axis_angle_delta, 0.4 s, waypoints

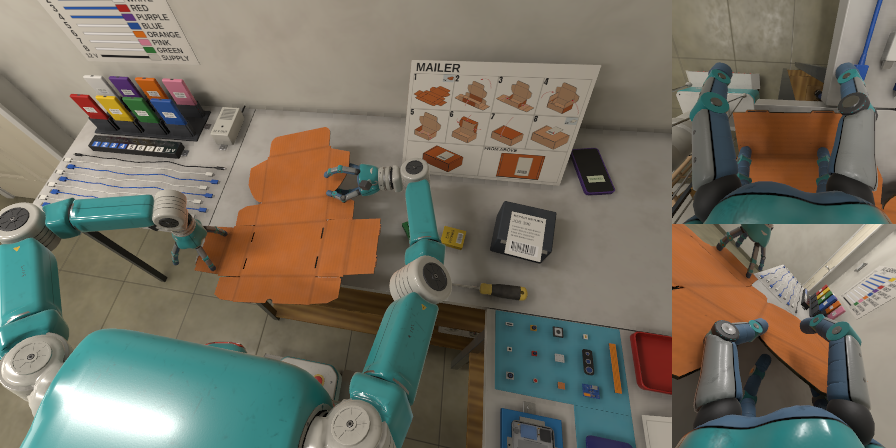R 613 -100 867, -9 98 -15, 100 9 -3, 52, tips 0 -32 123, 32 0 123, 0 34 123, -31 0 123. L 416 248 780, -1 13 -99, 68 73 9, 126, tips 0 73 123, 73 0 123, 0 -72 123, -74 0 123. Base. Camera 93 -316 1653, 44 20 -87, 20 -97 -13

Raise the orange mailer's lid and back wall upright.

right position: -1.8 0.0 1.3; rotation: 0.13 -0.94 0.31 10.6; gripper: 3.8; thumb: 0.0 0.0 0.0; index: 0.0 0.0 0.0; middle: 0.0 -0.4 -0.1; ring: 0.0 0.0 0.0
left position: -0.1 0.2 -1.3; rotation: 0.93 -0.11 0.34 3.2; gripper: 11.6; middle: 0.0 0.5 0.2; ring: 0.4 0.0 0.2
base: 0.0 0.0 0.0
